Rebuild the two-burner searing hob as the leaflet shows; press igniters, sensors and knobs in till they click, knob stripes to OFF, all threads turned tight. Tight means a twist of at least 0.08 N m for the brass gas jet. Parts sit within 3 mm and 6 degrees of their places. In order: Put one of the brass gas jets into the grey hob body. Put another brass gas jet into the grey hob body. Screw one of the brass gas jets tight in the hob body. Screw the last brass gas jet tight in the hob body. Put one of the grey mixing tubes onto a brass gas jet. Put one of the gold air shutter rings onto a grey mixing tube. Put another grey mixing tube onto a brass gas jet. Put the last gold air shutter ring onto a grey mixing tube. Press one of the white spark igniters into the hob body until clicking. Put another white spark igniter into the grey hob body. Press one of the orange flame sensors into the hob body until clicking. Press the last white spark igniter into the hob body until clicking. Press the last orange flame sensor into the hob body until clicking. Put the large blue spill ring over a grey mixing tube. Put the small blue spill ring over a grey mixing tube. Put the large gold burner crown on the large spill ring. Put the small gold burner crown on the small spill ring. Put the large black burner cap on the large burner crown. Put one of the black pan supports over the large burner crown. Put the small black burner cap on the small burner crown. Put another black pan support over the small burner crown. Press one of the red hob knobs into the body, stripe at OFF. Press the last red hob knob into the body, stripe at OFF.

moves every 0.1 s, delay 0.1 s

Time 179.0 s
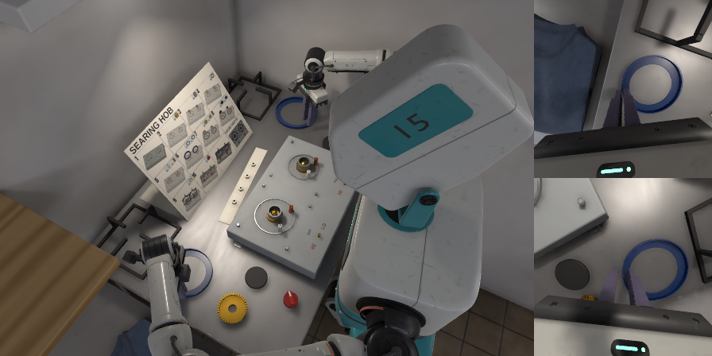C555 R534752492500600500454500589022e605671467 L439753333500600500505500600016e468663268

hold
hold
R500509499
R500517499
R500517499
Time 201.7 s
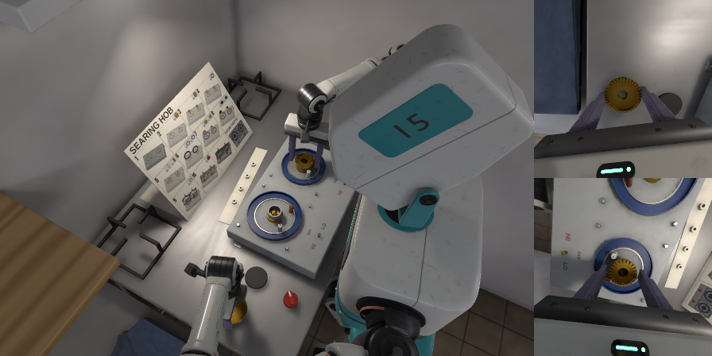C555 R527738434500600500406500535070e593671469 L473758324500600500521500598078e471662254

R502474502 L504477509e500487506
R504477504 L507476516
R510487511 L511478524
R515497518500501500500 L514481531
R520508523 L517482537500501500500
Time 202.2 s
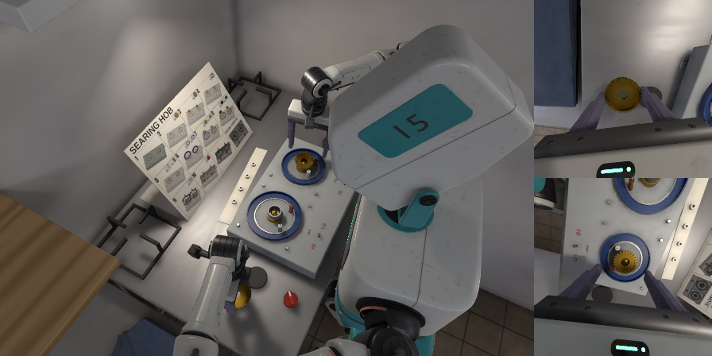C555 R529727438500600500406500535097e596669469 L477747333500600500521500598078e470657260

R524515527500501500500 L518482542
R526520530 L520483545e499490546
R528524532 L520484545e502490546
R529525533500501500500 L520484544e505491545
R529524533e532500485 L520483544
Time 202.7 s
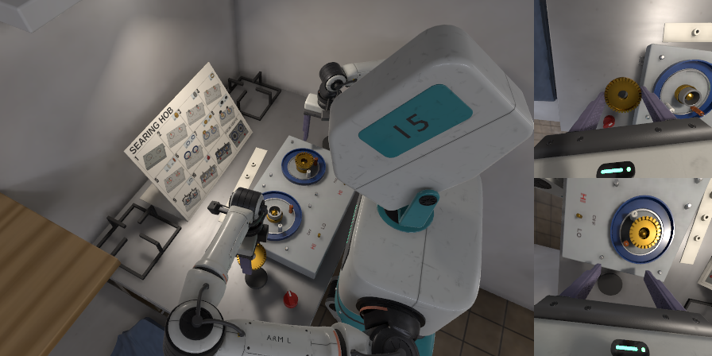C555 R543737453500600500407500537097e616670463 L487738356500600500522501597078e469652283

R528524532e527500486 L520483544
R525525529501501500500e521500488 L520484544
R519524521e513500492 L519486543
R512521513 L517491539
R505512506 L514497531
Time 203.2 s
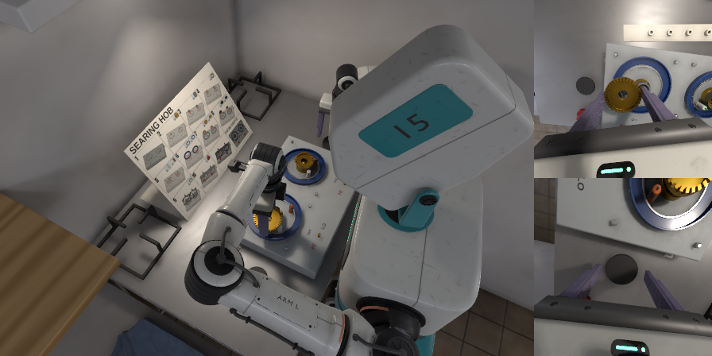C555 R556750468500600500407500538097e629670456 L498730379500600500522500597078e475649307

L511503523
L506509514
L503513507
L501509503500501500500
L500503501
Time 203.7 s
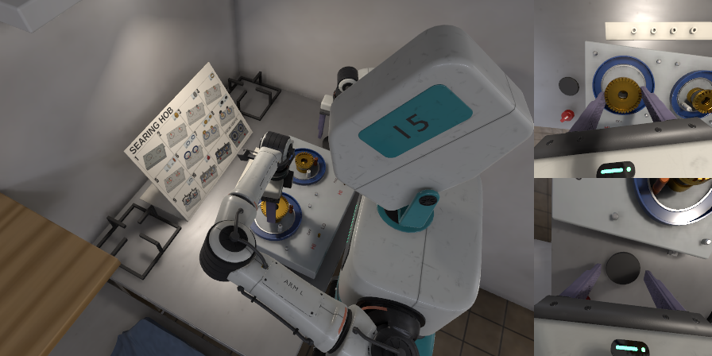C555 R557752469500600500407500538097e629670456 L502734389500600500523500597078e480652318

L500500500
R500500500
R500501500
R500507500 L500502500
R500513501 L499505500
R500514501 L500507500
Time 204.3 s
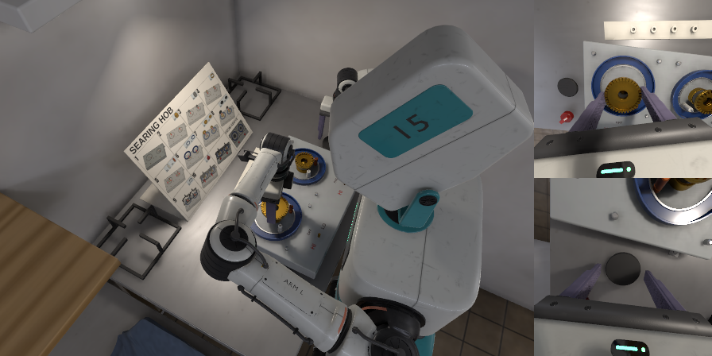C555 R557754469500600500407500538097e629670456 L502735389500600500523500597078e480652318

R500511500 L500506500
R500506499 L500506500
L500505500
L500503500
hold
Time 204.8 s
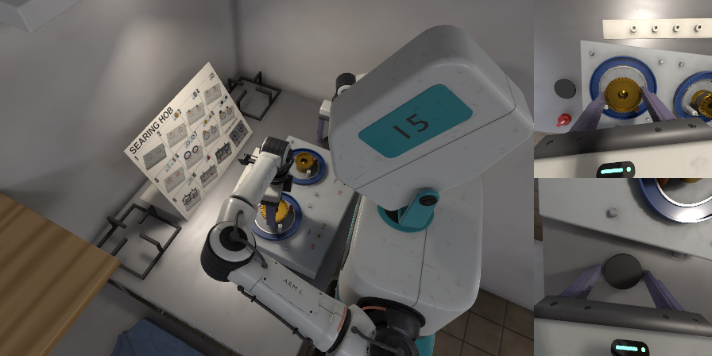C555 R557758469500600500407500538097e628669457 L502738389500600500523500597078e480654319

hold
R500500500500500500460 L500502500500500499512
R500500500500500500460
R500500500500500500460
hold
R500500500500500500460
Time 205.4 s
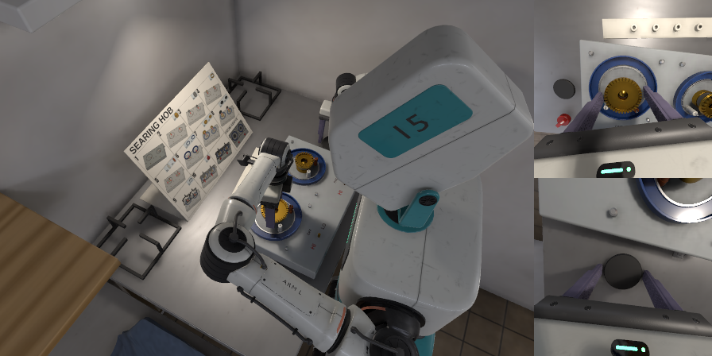C555 R557758469500600500407500538084e628669457 L502739389501600500523500597090e480655319

R500500500500500500490
R500493500500500500490 L500493500
R500482500500500500490 L500481500
R499469500 L500469499
R500456500e507503495 L500462499
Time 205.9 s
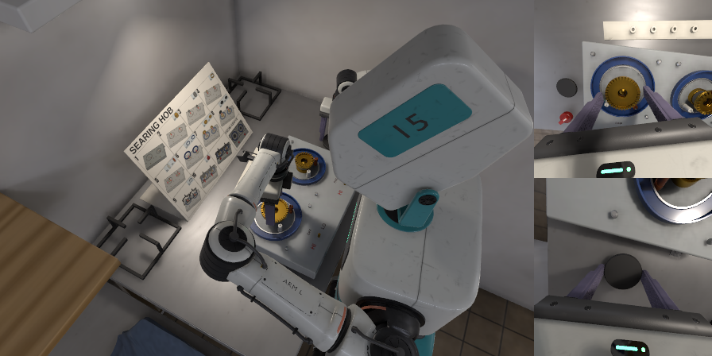C555 R557754469500600500408500538083e629669456 L502733389501600500523500597090e480653318

R499456498e504505498 L497465498500500501460
R496466495 L492474497501502503460
R492476489 L483484493501503504460
R487480482 L473491489501503504460
R482483473 L465498486501503504468
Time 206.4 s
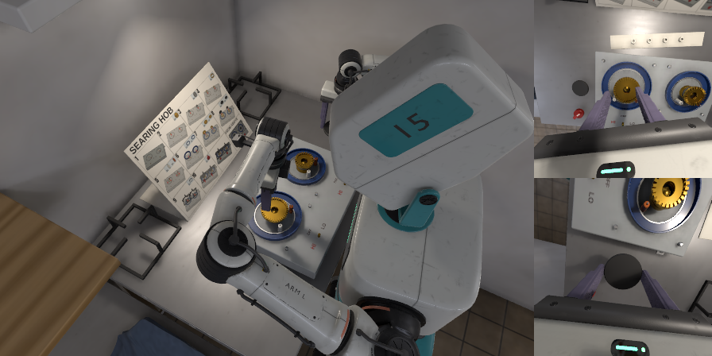C555 R554735465500600500408500538083e630670456 L497719387496600502526500597045e480645314

R477486467 L459503483501503504500
R474488462 L455506481501503504500
R471489458499499500500 L453508480501503505500e490502474
R471490456 L452509480501503505500e491503475
R470490456 L451508482501504505500e492506477
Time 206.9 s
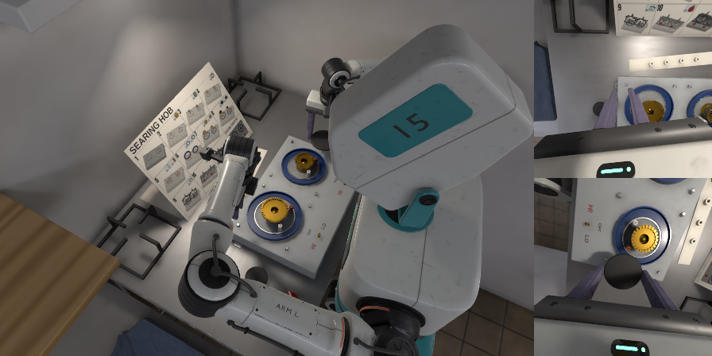C555 R541729446501600500407500537083e615670464 L473721377488599504532500595024e474646301

R470491456 L450509484501503504500e493508480
R470490457 L450509488502503504500
R471490457500499501500e442492504 L450508491502503505500
R471490456e440490499 L451508494502503505500
R470490456e439491494 L451507497502503505500
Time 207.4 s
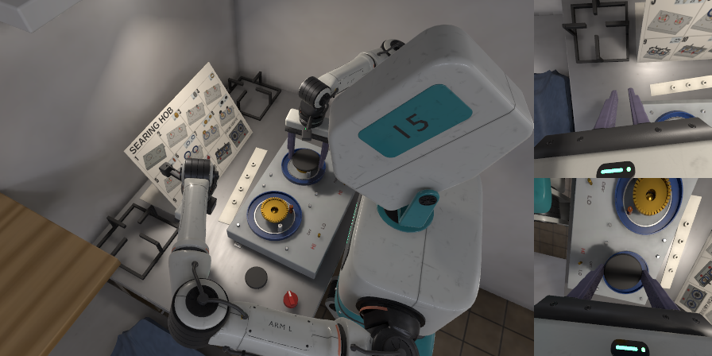C555 R525724422500600501407500536083e585667470 L446726370481598508538500593024e470650291

R470490457499500500500e440491488 L450508500502503505500
R471492458e444490483 L449508502502503505500
R473494460 L450508504502503504500
R477498465 L453509505502504505500
R480502472499499501500 L459512505502504505500
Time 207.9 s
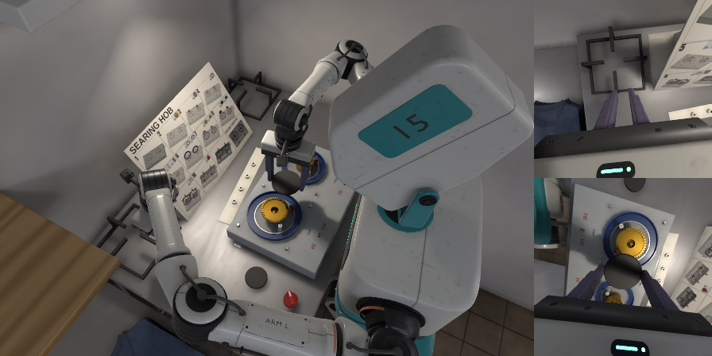C555 R509721399501600500407500537083e552662462 L419730371475596513543499590024e469658294

R485507478 L470515504502503504500
R488512482 L482518503502502504500
R492516488 L491514502
R496520493 L497507501
R498516497
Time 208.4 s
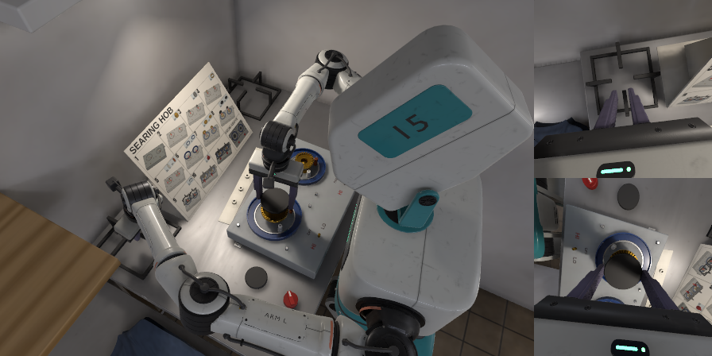C555 R502727389500600500407500536083e540664455 L407738372470594516547500588024e470666300

R500507499 L501500501
hold
R500498500
hold
R500500500
R501504500
R501508499
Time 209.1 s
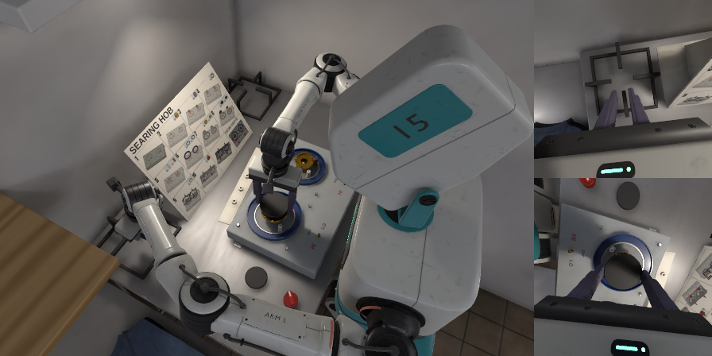C555 R502731389500600500407500536083e539667455 L407738372470594516547500588024e470666300

R501510500
R500508500
R500503500
hold
hold
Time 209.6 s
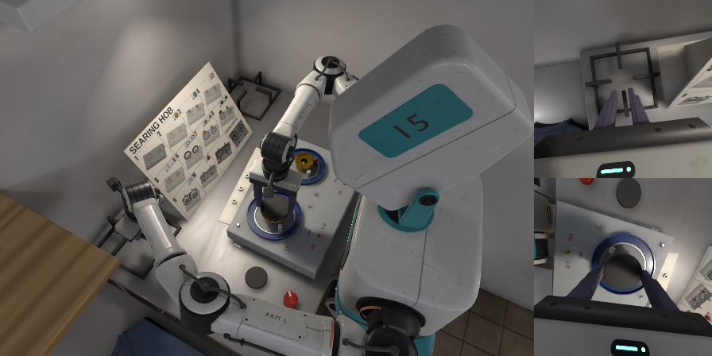C555 R502735389500600500407500536083e539669455 L407738372470594516547500588024e470666300

R500502500500499500511
hold
hold
hold
hold
hold
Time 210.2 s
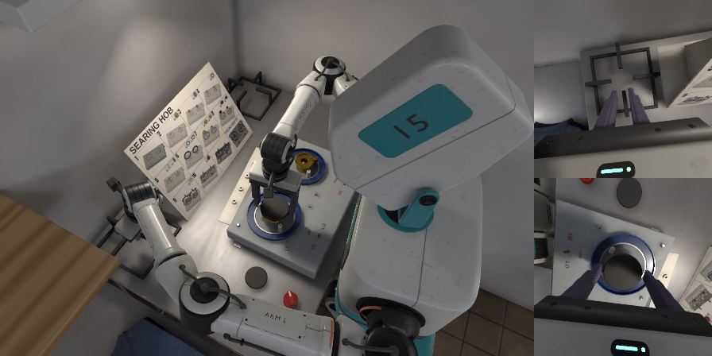C555 R502736389500600500406500535094e539669455 L407738372470594516547500588024e470666300

R500493500
R500481500
R499476496501501500483
R497481490
R494492482e485491488
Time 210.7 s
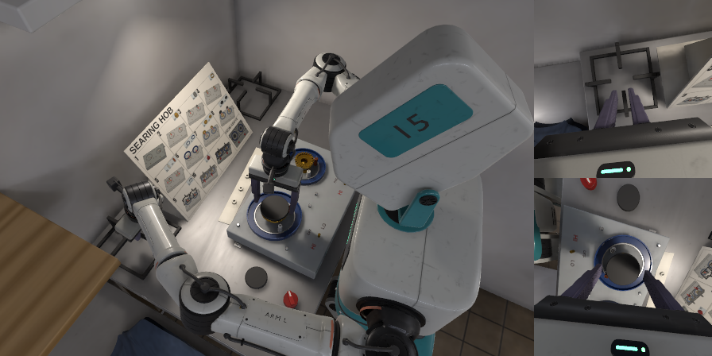C555 R502728387499600500407499536094e538666454 L407738372470594516547500588024e470666300

R492503474
R489513466
R487521460499501500500
R485526456
R485528455500501500500
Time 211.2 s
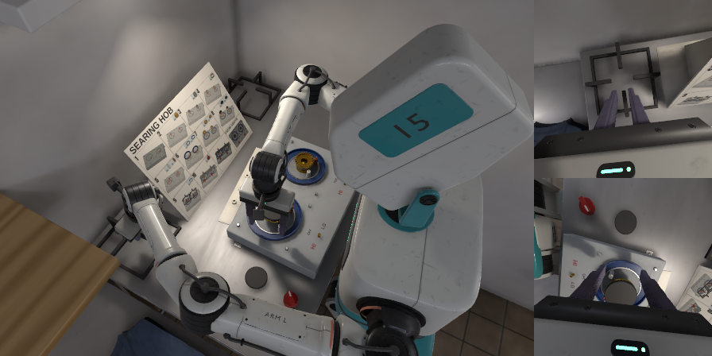C555 R496734370500600500407500537077e525666442 L407738372470594516547500588024e470666300

R486528455
R486528456499501501500
R488528463
R491526475
R495519486
